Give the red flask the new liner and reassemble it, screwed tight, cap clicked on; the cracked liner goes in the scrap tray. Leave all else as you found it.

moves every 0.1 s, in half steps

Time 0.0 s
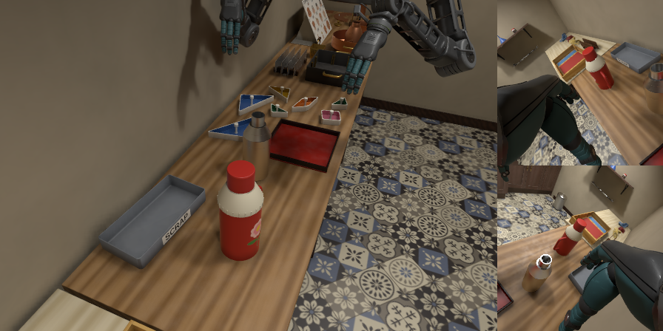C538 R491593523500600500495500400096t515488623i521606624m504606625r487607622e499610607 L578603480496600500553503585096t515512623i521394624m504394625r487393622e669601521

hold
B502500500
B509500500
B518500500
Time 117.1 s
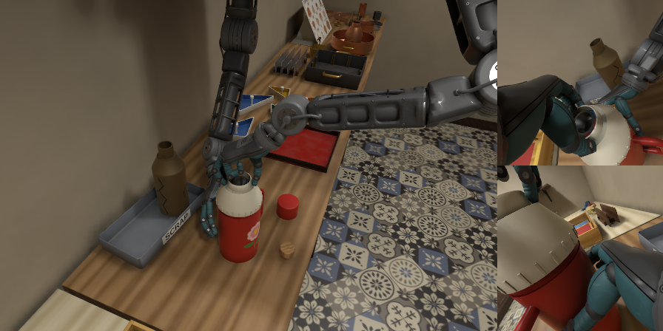C538 R490673411561549438429500430096t515478617i521613620m504615621r487615617e496584513 L498634408498600497599502489057t516492625i524419625m506421626r490457555e605557381

Rt500502501i500495503m500494503r500495503 L500502500500496500500t500512500i499485500m500485500r500502504
Rt500503502i500493503m500494503r500495503 L499500502500474500500t499507500i500488500m500487500r500503506
Rt500504502i500494503m500495502r500495503 L499500502502446499500t499503500r500503507
Rm500495501r500495502 L501502504502418499500i500499500r500501506e510560572
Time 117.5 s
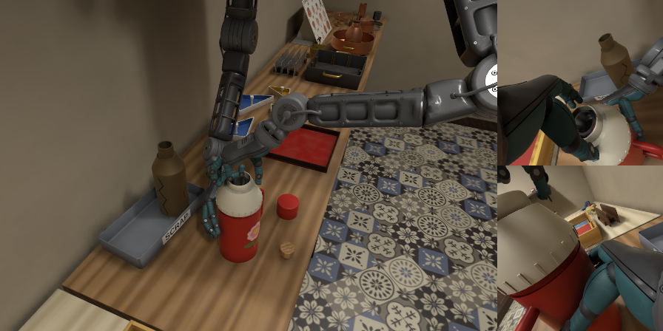C538 R491673411561549438429500430096t515481619i521606624m504607625r488608621e496584514 L498634408499600498600501508079t516501625i524406626m506407626r490460561e607562386

Rt500505502i500497501m500495500r500495501 L500500500502396499500t499499500r500500505
Rt500501500i500501499m500494500r500495500 L498498501501386502500
Rm500494501r500496500 L500498500501384502500e460574611
Rm500494500r500496500 L499498498501384502500
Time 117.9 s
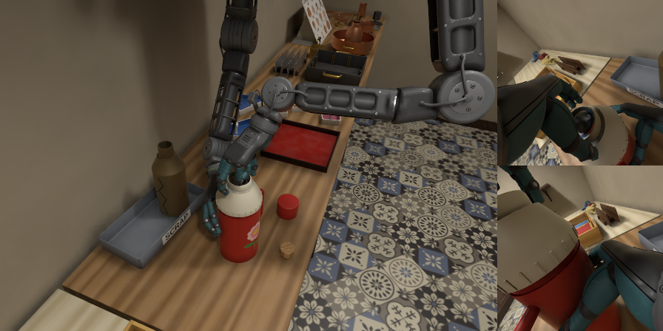C538 R491673411561549438429500430096t515482620i521606624m504601625r488602622e496584513 L499634407501600499565500576079t515500625i524406626m506406626r490460566e603576407

Rt500518505i500492503m500495501 L499498498501386502500
Rt501539506i499480505m500490501 L501500502500400500500e425534589
Rt502555502i499471504m500484500 L501498502500420500500
Rm500482500 L499498498498454501500
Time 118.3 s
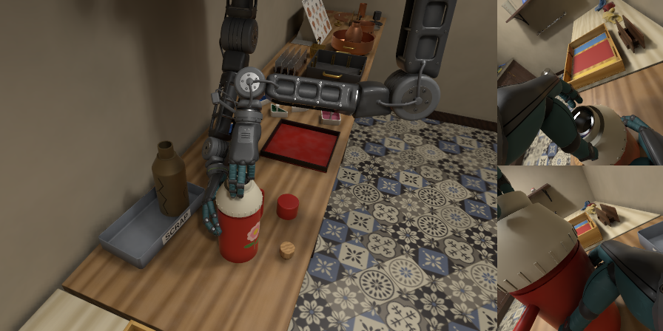C538 R491673411561549438429500430096t515486622i521603625m504601625r488600622e496584513 L499634407500600500500500600079t515500625i524406626m506406626r490460566e590584425

Rt502555500i499470504m500480499r500497500 L501500502500482500500
hold
Rt501553499r500498500
Rt501554499i500469504r500493501 L499500498t500495500i500504500m500506500
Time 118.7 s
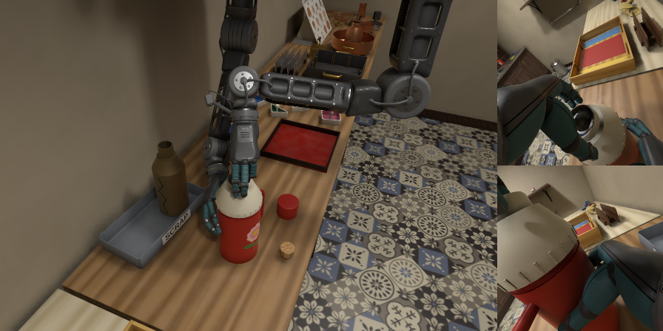C538 R491673411562549438429500430096t516487622i520604625m504601625r488598622e496584513 L499634407500600500492500600079t515500625i524406626m506407626r490460566e588585427

L501500498t500489500i500510500m500512500
L505500496t500489500i500510500m500512500
Lt500491500i500509500m500505500
Rt499553499m501479499 L502500499500506500500t500497500i500503500m500499500
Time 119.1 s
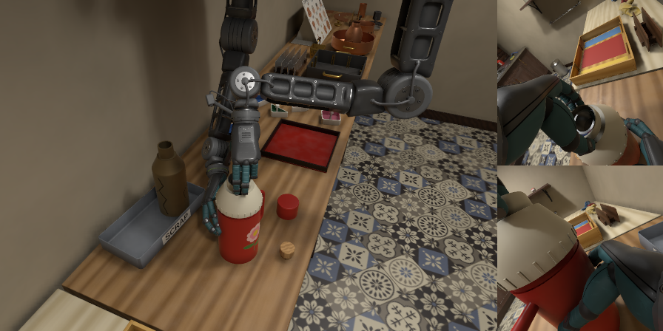C538 R491673411561549438429500430096t516487622i521604625m504601625r487597622e496584513 L499634407500600500492500600057t515489625i524417626m506417626r490460566e588585427

L500500500499530498500t500501500i500499500m500502500
L500502500499560498500t501483498i499508499m500511498r500500499
L499502498500586500500t502463491i499518497m499520494r500500497e569472421
L500502500500604500500t504453484i498524495m499524492
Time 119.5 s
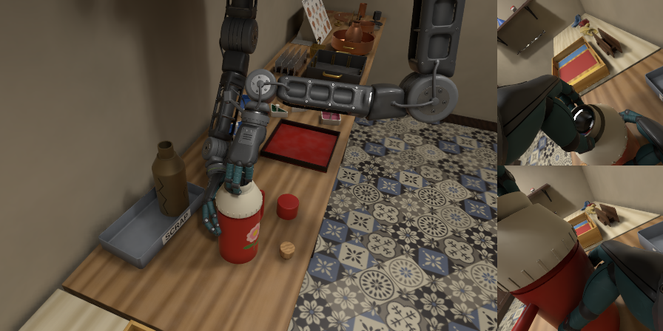C538 R490673411561549438429500430096t516487622i521604625m504601625r487597622e496584513 L499634407501600500539500592052t516486624i524419625m505420625r490460564e597582418

L502502499500612500500t503461489i499519497m500520495r500500497
L502502499500614500500t501470493i499515498m501515496r500500497e554432387
L502502499502614499500t500479496i499510499m501511498
Rt499552499 L501502502502612499500t499487499i499506500m501507499r500500497
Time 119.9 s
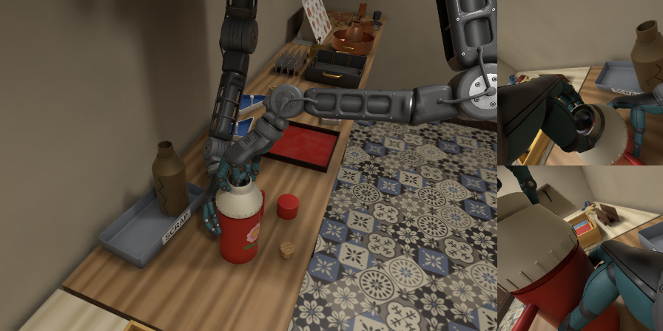C538 R491673411561549438429500430096t516487622i521604625m504601625r487597622e496584514 L499634407501600499590500543052t516486624i524419625m506419625r490460561e608569395

L501502502502602499500t499492499i499504500m501505499
L502502499502592499500t500495499i499502500m501504499r500499497
L502502499502584499500t501498500i500501500m501502500
L501502498500578500500t501497500m500503500r500499499
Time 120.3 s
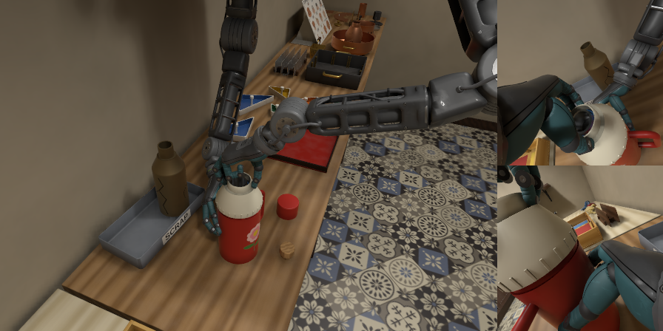C538 R491673411561549438429500430096t516487622i521604625m504601625r487597622e496584514 L499635407500600500595500469055t515488624i524418625m506418625r490459557e603554378

L500502500499572498500t501491500i500504500m500506500r500499500e442444450
L502502499499570498500t501483498i499508499m500509498
Rt498551499i499468504 L501502498499572498500t501479497i499511499m500511498r500499499
L500502500501576498500t500481497i499510499
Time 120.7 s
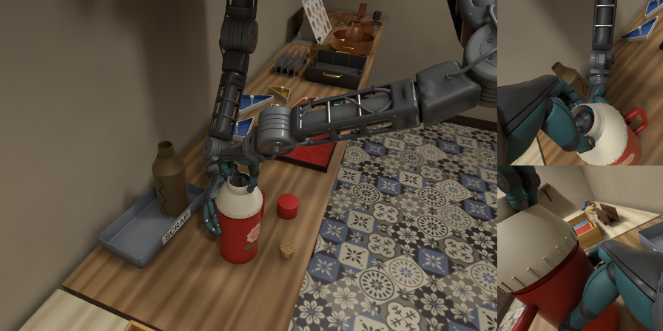C538 R491673411561549438429500430096t516487622i521604625m504601625r487597622e496584513 L499635407499600499567500426053t516486625i524418625m506419625r490458557e592545370

L501502502501582498500t499481497i499513499m500513498
L501502502499596498500t499484497i499511499m501511498r500499499
L501502502498608499500t499486498i499509499e407506509
L501502502497614497500t500487499i499508500m501509499
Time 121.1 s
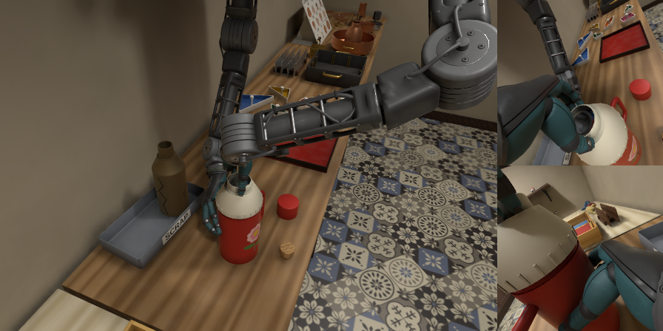C538 R491673410561549438429500430096t515487622i521604625m504601625r487597622e496584513 L499635407499600500503500400053t515487624i524419625m506419625r490457556e578547371

L500502500497614497500t500488499i499507500m500508499
L500502500498614499500t500489499i499506500m500507499e397492526
L500502500498614499500t500489499i499505500
Rt497550500r501493501 L500502500498614499500
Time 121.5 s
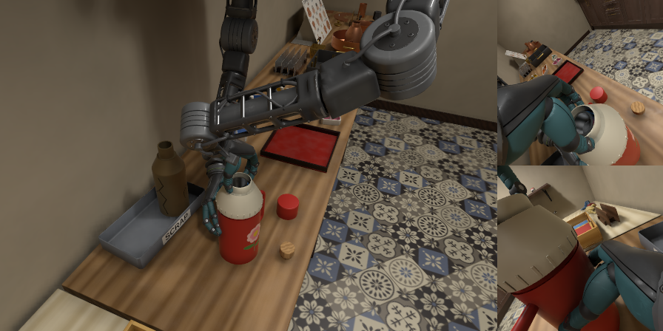C538 R491673410561549438429500430096t516487622i521604625m504601625r488597622e496584513 L499635407500600501429500430053t515488625i523419626m506420625r490457556e557545377

L500502500498610499500e429486528
L500502500498594499500m501507499e439474521
L498502501498572501500t500487498i500506499
L498502501498538501500
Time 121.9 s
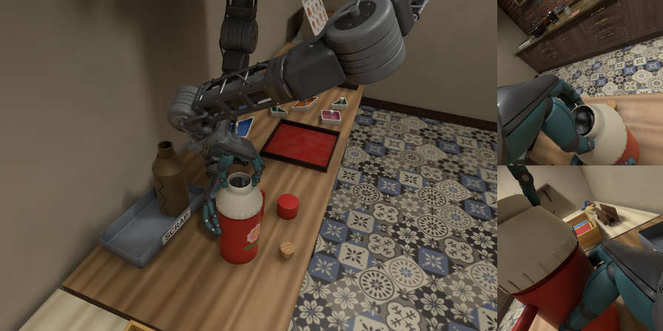C538 R491673410561549438429500430096t515486622i521603625m504601625r488597622e496584513 L499635408501600501401501484054t515488624i524419625m506420625r490457556e545541381

L500502500498512501500
Lt501488499
hold
Lt501493500i499503500m500504500
L500502500501496502500t500498500i500501500m500501500
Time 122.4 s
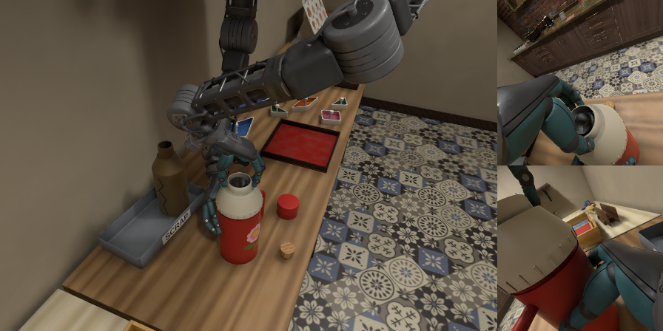C538 R490673410562549438429500430096t515487622i521603625m504601625r488597622e496584513 L499635408501600500401501485054t515489624i524419625m506420625r490457556e544541382

L498502501501494502500t500501500i500498500m500498500
Lt500503500i500496500m500496500
Rt498549500r500494500 Lt501506500i500493500m500493500r500501501
Lt501506500i500493500m500492501r500502505
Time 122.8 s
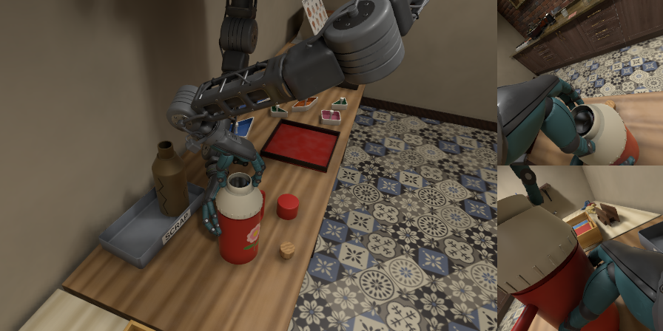C538 R491673411562549438429500430096t515487622i521604625m504601625r488597622e496584513 L499635407500600500401500483064t515493624i524413625m506416625r490457556e544541382

L501502502500490500500i500496500m500492501r500501505
L502500501500468500500m500493501r500501505
L502500499501440502500m500498500r500501505
Ri500467504m500479499r500493501 L502500499501414502500m500501500r500501504e547510476
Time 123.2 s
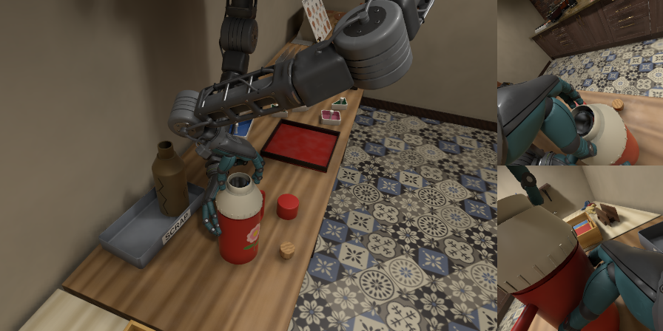C538 R491673410561549438429500430096t515487622i521604625m504601625r488597622e496584513 L499635407500600500411500454071t515496624i524411625m506409626r490459564e548543380

L500500500501396502500m500502500r500501503
L500500500501388502500t500499500m500502500
L502500499502386501500e591508468
L502500501502386501500
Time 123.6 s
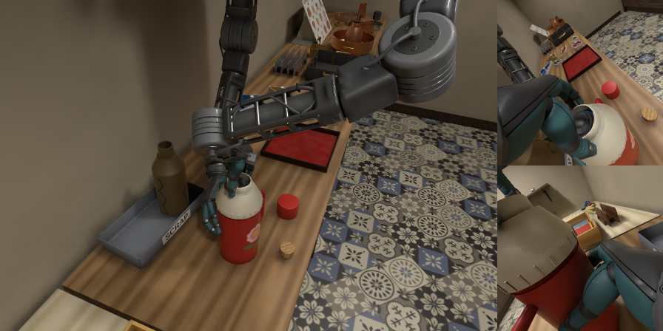C538 R490673411561549438429500430096t515487622i521604625m504601625r488597622e496584513 L499635407500600500472500404069t515495624i524411625m506411626r490460566e563545374

L500500500502386501500
Rt497548501 L502500499501388502500e600496480
L502500499501392502500
L501500502501404504500
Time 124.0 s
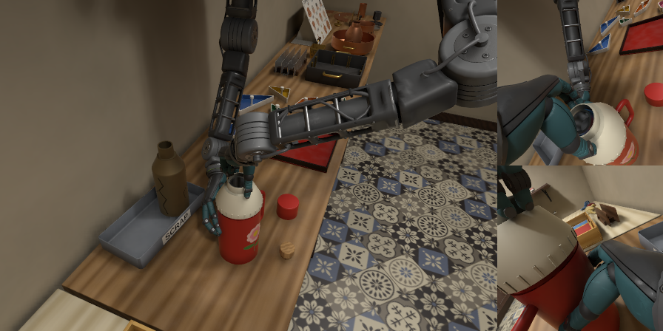C538 R490673410561549438429500430096t515486622i521603625m504600625r488596622e496584513 L499635407501600500549499413069t515495624i524411625m506411626r490460566e583545370

L501502504501416504500
L501500504501422502500e561512510
L502500506502424501500e569540531
L502500506502424501500e569556547
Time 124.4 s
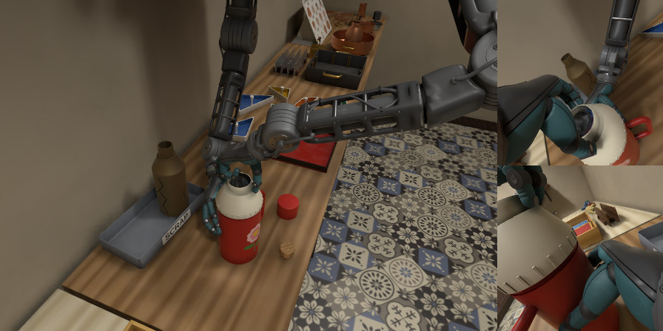C538 R490673410562549438429500430096t515486622i521603625m504600625r488596622e496584513 L499635407500600500588500452069t515495624i524411625m506411626r490460566e596548372

L501500502501422502500
L500500500500418500500
L501500502500414500500
L499500502498406501500
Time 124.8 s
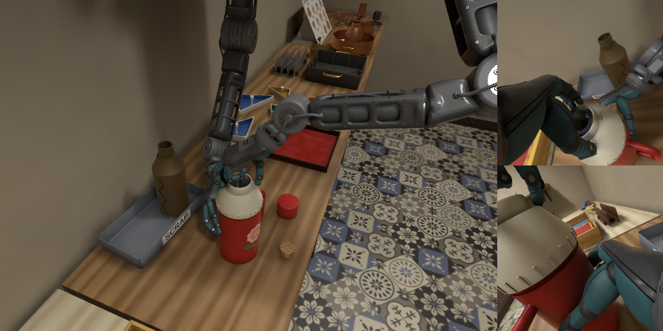C538 R490673410562549438429500430096t515486622i521603625m504600625r488596622e496584513 L499635407500600501599499510069t515495624i524411625m506411626r490460566e607560384

L498500501498396501500
L498500501498388501500
Rt497547501m500480500 L500500500500384500500
L501502502500384500500e445566615
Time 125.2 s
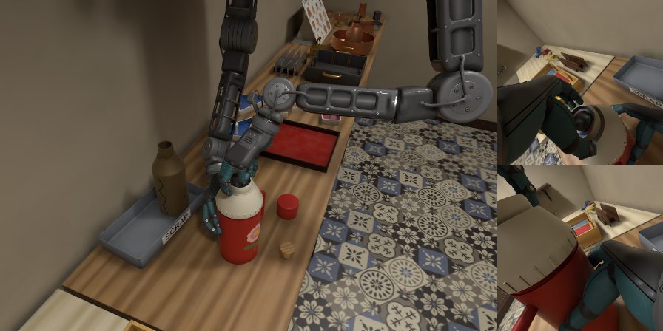C538 R490673411562549438429500430096t515486622i521603625m504600625r488596622e496584513 L499635407500600501561499579069t515495624i524411625m506411626r490460566e606576407

L499500502498386501500
L499500502498398499500
L499500504499414498500e425522565
L499500504499444498500
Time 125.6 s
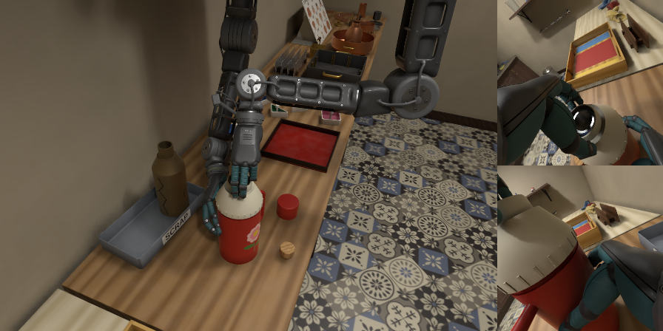C538 R490673411562549438429500430096t515486622i521603625m504600626r488596622e496584513 L500635407499600500497500600069t515495624i524411625m506411626r490460566e592584426

L497498503499476498500
hold
L500500500
Lt500497500i500503500m500502500
Lt500495500i500505500m500505500
